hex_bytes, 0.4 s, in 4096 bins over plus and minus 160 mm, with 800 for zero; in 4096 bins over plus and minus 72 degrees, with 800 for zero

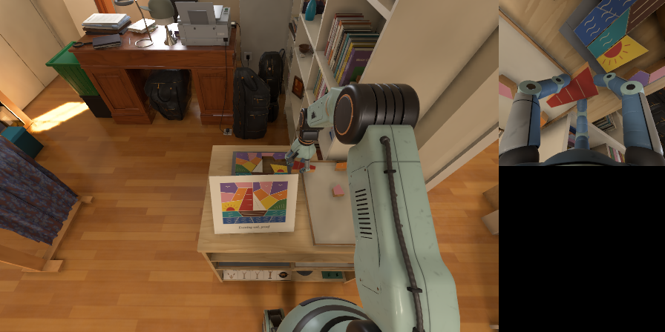R 211 720 551, 0 100 0, -31 0 95, 41, tips 0 -29 147, 24 14 146, -25 15 146. Base. Camera 798, 0 80 60, 100 0 0

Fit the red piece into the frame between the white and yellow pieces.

9F39077FD7FB7FD3EFCFA800800800800800800800800800800800800
